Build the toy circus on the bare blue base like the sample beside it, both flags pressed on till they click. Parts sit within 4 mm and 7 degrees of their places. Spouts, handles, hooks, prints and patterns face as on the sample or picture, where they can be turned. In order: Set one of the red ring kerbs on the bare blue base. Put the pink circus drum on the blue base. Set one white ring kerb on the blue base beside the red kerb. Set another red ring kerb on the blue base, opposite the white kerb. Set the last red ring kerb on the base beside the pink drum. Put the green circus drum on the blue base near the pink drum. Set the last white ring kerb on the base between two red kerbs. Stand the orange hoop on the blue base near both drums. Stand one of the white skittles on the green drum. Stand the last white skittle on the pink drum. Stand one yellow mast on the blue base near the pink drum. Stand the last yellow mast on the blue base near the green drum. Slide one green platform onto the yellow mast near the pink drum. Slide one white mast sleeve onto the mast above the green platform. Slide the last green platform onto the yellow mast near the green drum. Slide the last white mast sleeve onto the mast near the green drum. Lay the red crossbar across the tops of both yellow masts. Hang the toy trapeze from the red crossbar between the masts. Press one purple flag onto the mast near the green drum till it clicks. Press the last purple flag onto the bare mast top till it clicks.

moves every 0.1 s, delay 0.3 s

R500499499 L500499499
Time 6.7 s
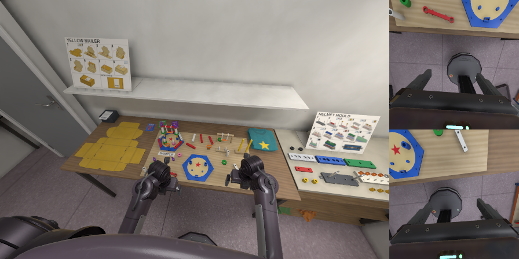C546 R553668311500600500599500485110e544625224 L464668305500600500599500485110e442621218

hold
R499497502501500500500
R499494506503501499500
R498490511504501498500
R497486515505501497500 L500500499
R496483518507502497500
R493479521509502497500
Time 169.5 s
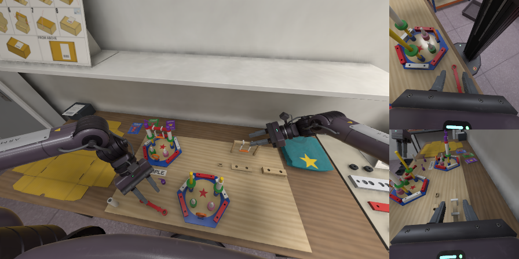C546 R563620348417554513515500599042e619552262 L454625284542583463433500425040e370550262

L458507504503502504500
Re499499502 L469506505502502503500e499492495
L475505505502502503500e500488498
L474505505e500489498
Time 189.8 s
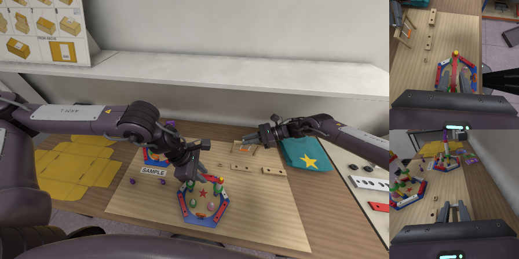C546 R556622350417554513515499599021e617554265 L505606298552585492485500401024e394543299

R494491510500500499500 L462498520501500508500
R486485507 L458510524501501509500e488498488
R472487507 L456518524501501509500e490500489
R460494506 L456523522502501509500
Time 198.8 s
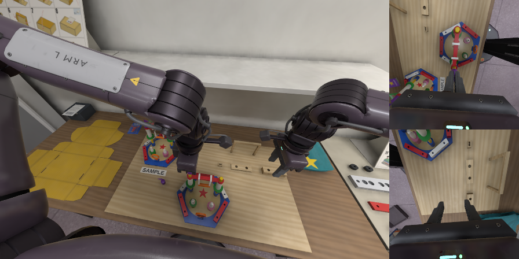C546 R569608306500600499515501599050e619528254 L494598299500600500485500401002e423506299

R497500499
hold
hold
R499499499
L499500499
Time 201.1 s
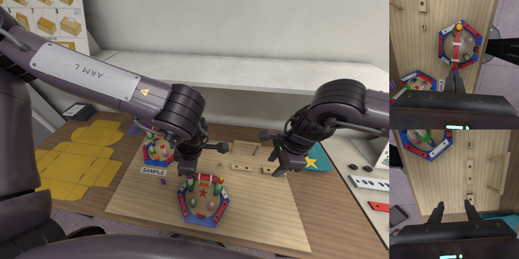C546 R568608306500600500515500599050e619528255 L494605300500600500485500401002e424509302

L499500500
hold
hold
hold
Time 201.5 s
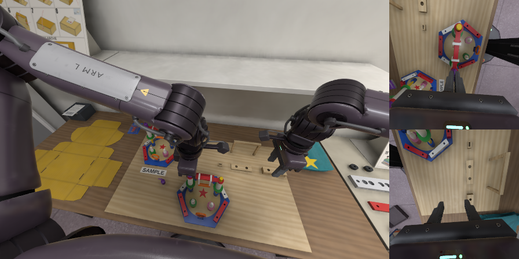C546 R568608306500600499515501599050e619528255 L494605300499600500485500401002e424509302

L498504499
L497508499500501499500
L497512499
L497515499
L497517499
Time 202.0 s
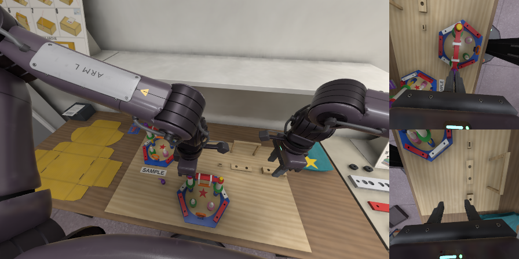C546 R568608306500600500515500599050e619528255 L494605300500600500485500401002e423509302

L497519499
hold
hold
hold
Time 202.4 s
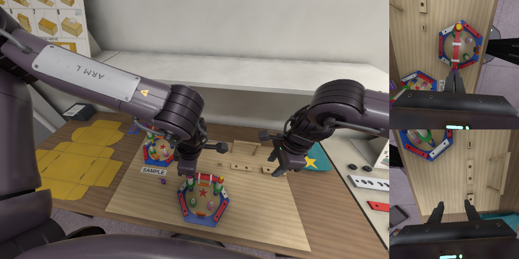C545 R568608307500600500515500599050e619529256 L494605301500600501485501401003e424510304

L496509498
L496502498
L498500499
hold
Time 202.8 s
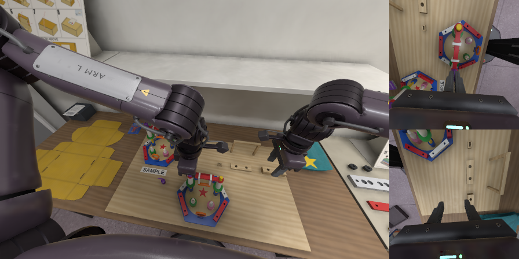C546 R568608307500600499515501599050e619529256 L494605301500600500485500401003e423510303

L498500498
hold
hold
hold
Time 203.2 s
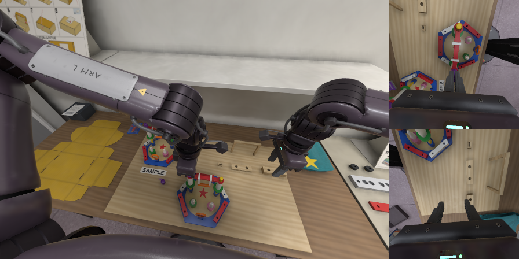C546 R568608306500600499515501599050e619528255 L493605300501600500485500401002e422510302

L499500499500500501514
hold
hold
L498500499
hold
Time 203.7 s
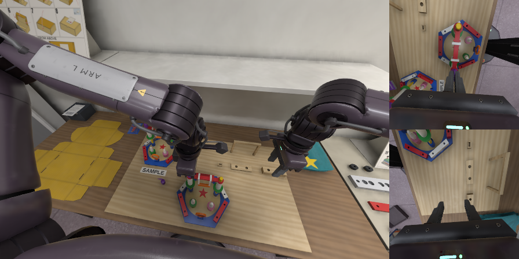C546 R568608306500600499515501599050e619528255 L493605300500600500485500401002e423510302

hold
L499496499
L499489499
L499484499
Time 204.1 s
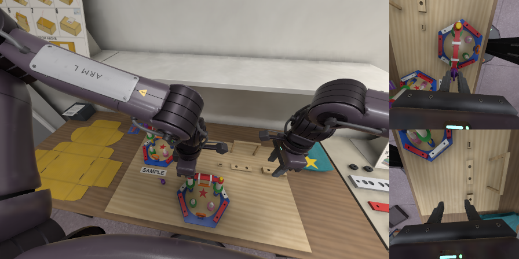C546 R568608306500600499515501599050e619528255 L493605300500600500485500401016e423510302

L498482499e494491492
L492490501500500500508e490495494
L483505504e485504498
L475520506500501500500e481512501
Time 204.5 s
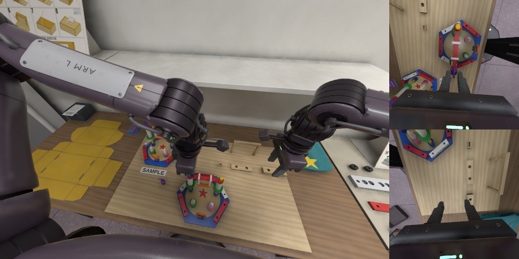C546 R568608306500600499515501599050e619528255 L493600300500600500485500401016e421507300

L470530507500502500500e477518503
L467535508500502500500e476520502
L466537508500502500500e476521500
L466537507500502500500e476522498
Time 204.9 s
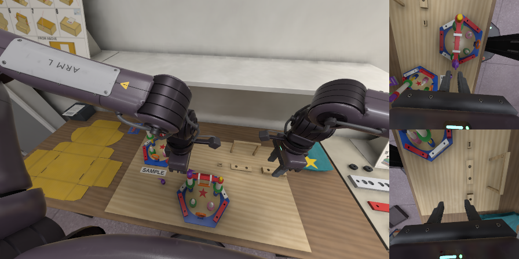C546 R568608306500600499515501599050e619528255 L483606302500600500483500401024e413512299

L466536507501502500500e476523497
L469535507e476526497
L474533507500501500500e479530498
L480528505500501500500e485526498
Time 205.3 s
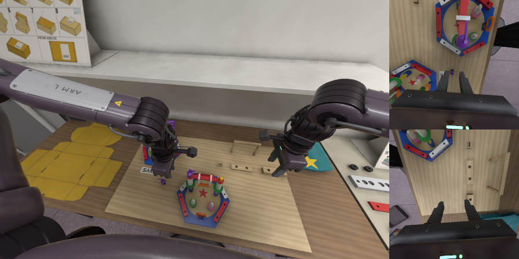C546 R568608306500600499515501599050e619528255 L468623306500600500480500402024e402521298

L489519502e493518500
L496510500e499511502
L499504499
hold
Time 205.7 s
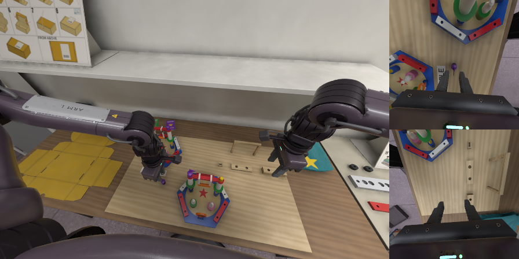C546 R568608306500600499515501599050e619528255 L460636308501600499479500402024e395532297

hold
L500499499
hold
L501499499
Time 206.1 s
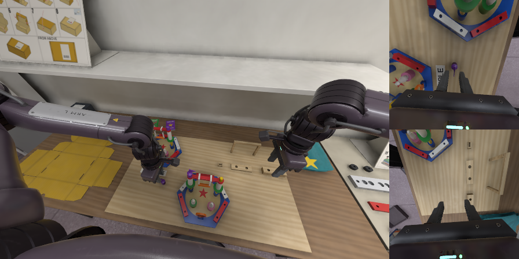C546 R568608306500600499515501599050e619528255 L459637308500600500479500402024e395534297

L502499499
L501499499
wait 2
L500508498500498500500e501509503
L500516498500497500476e501518505
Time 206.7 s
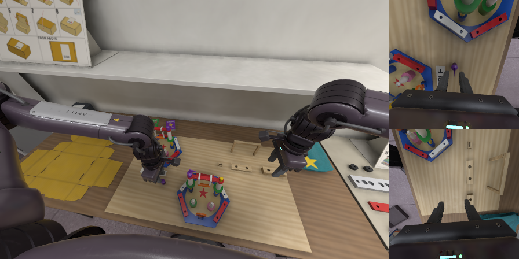C546 R568608306500600499515501599050e619528255 L460637308500600500479500402024e395533298

L500518499500498500500
L499516499
L499509499
L500502499
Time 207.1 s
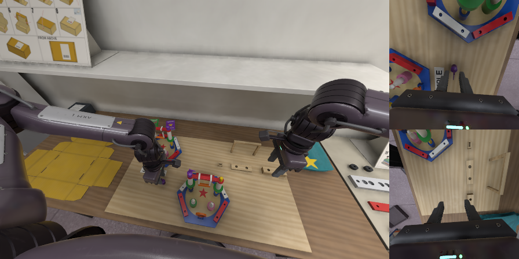C546 R568608306500600499515501599050e619528255 L460642308500600499482500402024e395539299

hold
hold
hold
L500494499
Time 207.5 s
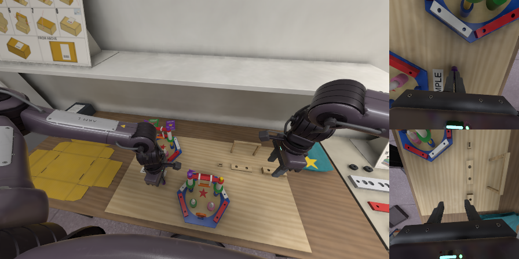C546 R568608306500600499515501599050e619528255 L460645308500600500482500402002e396540300

L502488499500502500500
L507484501500509500500
L512483503501516500500
L516483505500522500500
L519482505500525500500
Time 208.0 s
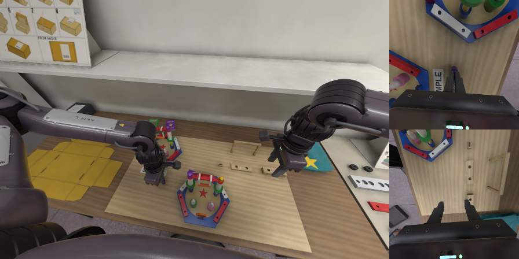C546 R568608306500600499515501599050e619528255 L462640308500600500476500403002e396538300

L520483505500526500500
L520485505500526500500e521486509
L520486505500526500500e522485508
L520486506500526500500
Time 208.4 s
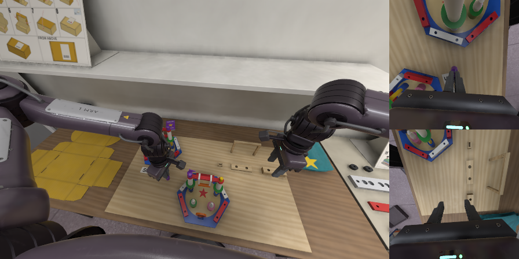C546 R568608306500600499515501599050e619528255 L468634311500600500447500415002e403533303

L520486505500526500500
L519486504500526499500
L519487503500526499500
L519487502500526500500
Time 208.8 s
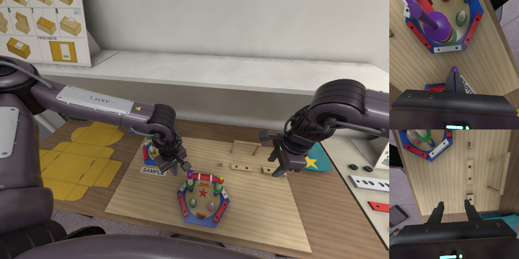C546 R568608306500600499515501599050e619528255 L477628313500600499418499443002e412527306

L518486500501527500500e520487502
L518486499501527499500e518486500
L517487497500526500500
L517487496500526500500
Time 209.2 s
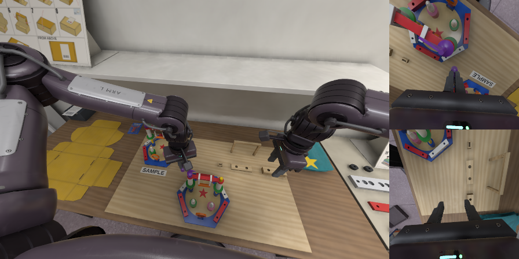C546 R568608306500600499515501599050e619528255 L486622315500600499402500481002e420522308

L517486495500526500500
L517486494500526500500
L516487493500526500500
L516487491500526500500
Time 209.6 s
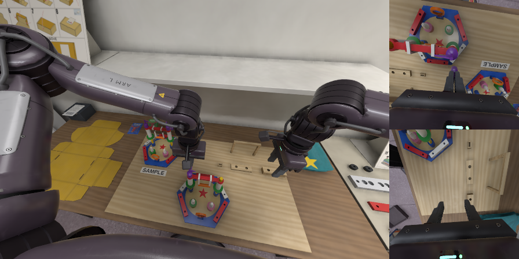C546 R568608306500600499515501599050e619528255 L494616314500600500402500522002e427517307

L516486489500526499500e515487494
L515486488500526499500
L514487487499527500500
L515487486499526500500
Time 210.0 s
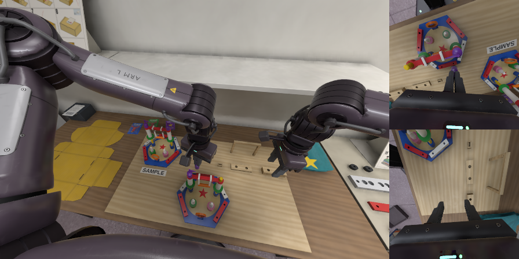C546 R568608306500600499515501599050e619529255 L502610311500600500419500559002e434512306

L515487486500525500500
L514487486500525500500
L513488487500524500500
L512489487500523500500
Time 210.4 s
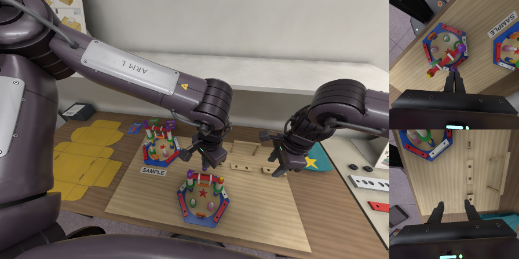C546 R568608306500600499515501599050e619528255 L509604305500600499449500586002e440507303

L512491487500522500500
L511492488500521499500
L510494490500519499500e511492492
L509496491500516500500
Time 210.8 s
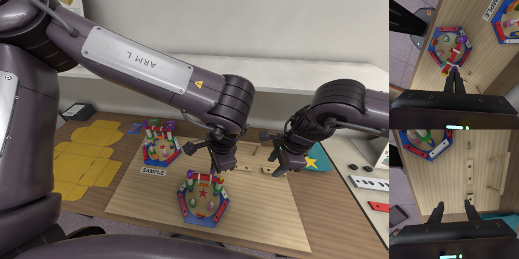C546 R568608306500600499515501599050e619528255 L515599300499600500484500599002e445503300

L506499493500511500500
L502502495500506500500
hold
hold
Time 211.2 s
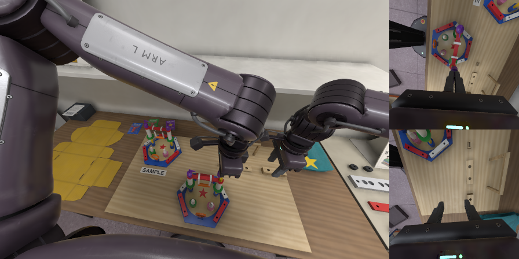C546 R568608306500600499515501599050e618528255 L520597296499600500513500599002e449500297

L499500499
L499500499
hold
hold
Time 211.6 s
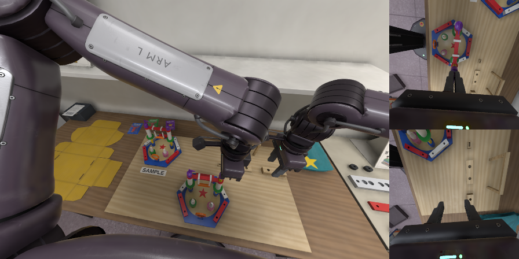C546 R568608306500600499515501599050e619528255 L521598295499600500515500599002e450500297

hold
L497500500
hold
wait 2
L499500499
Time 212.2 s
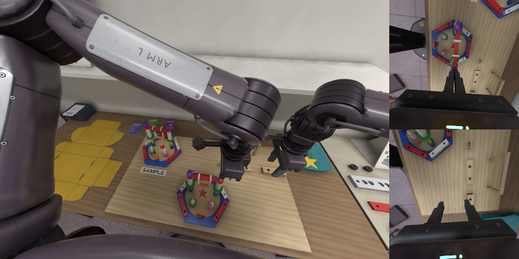C546 R568608306500600499515501599050e618528255 L520598295499600500514500599002e450500298

L499502499
L500504499500501500500
L500505499
L499505499
L499505499
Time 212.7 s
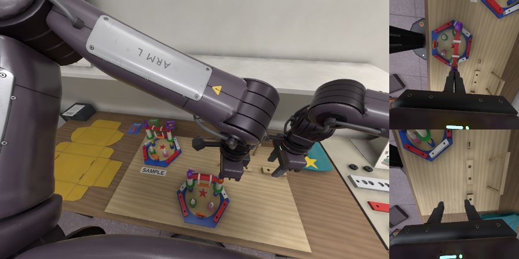C546 R568608306500600499515501599050e619528255 L520599295499600500515500599002e450501298

L499505499
L499504499
L499504499
L499504499
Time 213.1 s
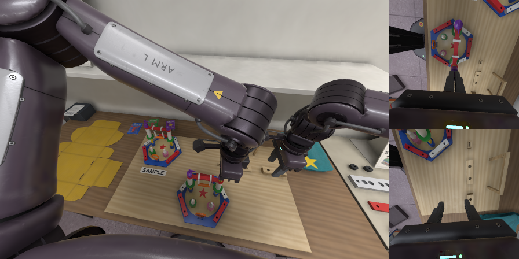C546 R568608306500600499515501599050e619528255 L521602295499600500515500599002e451502299

L500504498
L500505498
L499505499
L499504499
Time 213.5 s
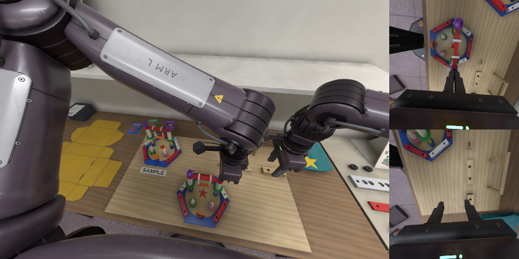C546 R568608306500600499515501599050e619528255 L521604295499600500515500599002e452503299

L498504499
hold
L499500500
hold
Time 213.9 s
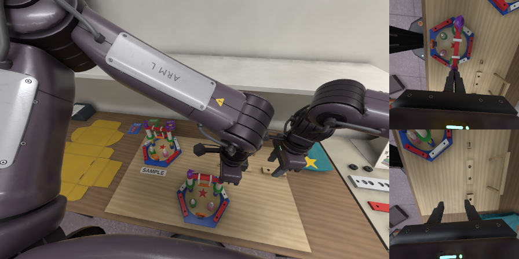C546 R568608306500600499515501599050e619528255 L521605295499600500515500599002e453503300

L499500499
hold
hold
L498500499
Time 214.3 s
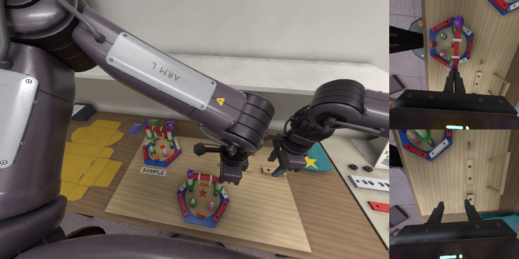C546 R568608306500600499515501599050e618528255 L521605295499600500515500599002e453503300

hold
L498503499
L498506499500500499500
L498510499
L498514499
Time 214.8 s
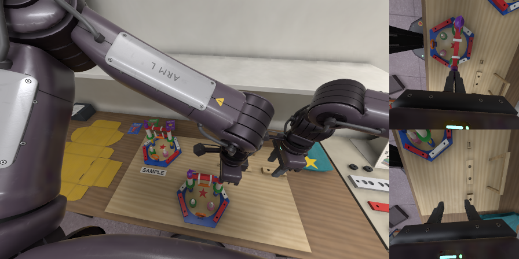C546 R568608306500600499515501599050e619528255 L521605295499600500515500599002e452503300

L498516500
L497518500499500500500
L497519499
hold
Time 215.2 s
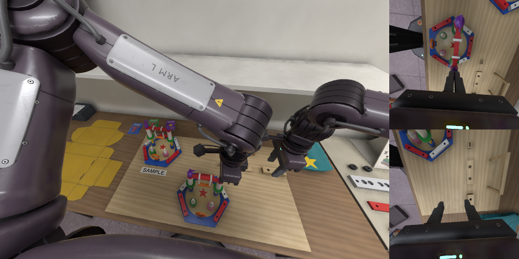C546 R568608306500600500515500599050e619529256 L522606296500600501515499599003e453504301

hold
L496510499
L496502499
L497500499
L498500498
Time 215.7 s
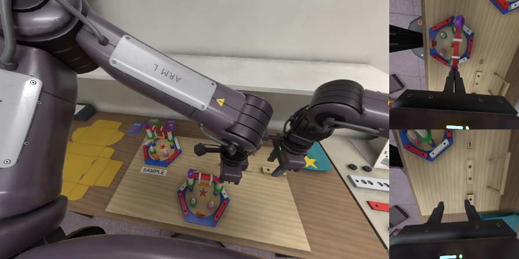C545 R568608307500600500515500599050e619529256 L522605296500600500515500599003e453504301

hold
hold
L499500499500500500514
hold
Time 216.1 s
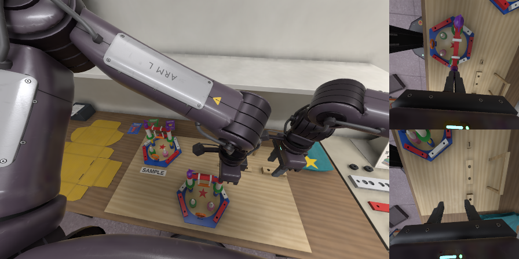C546 R568608306500600499515501599050e618528255 L521605295500600499515500599002e451504300

hold
hold
hold
hold
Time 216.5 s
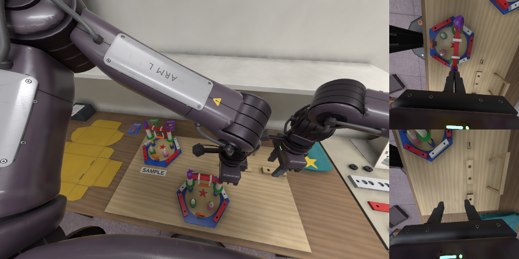C546 R568608306500600499515501599050e619528255 L521605295500600500515500599002e452504300

hold
L499493499
L498486499
L496482500
